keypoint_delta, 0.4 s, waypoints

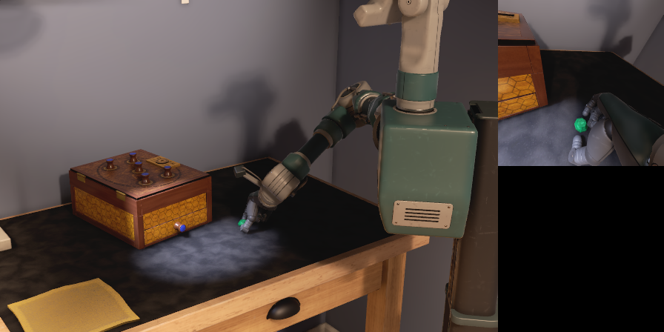R -17 761 1655, -44 90 2, 4 0 100, 25, tips 17 19 107, 16 75 108, 6 44 74, -10 40 66, -21 39 59. Camera 759, 0 34 94, 100 0 0

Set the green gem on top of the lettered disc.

R500500499500499508500499496t500504500i500494500m500500500r500500499l500500500
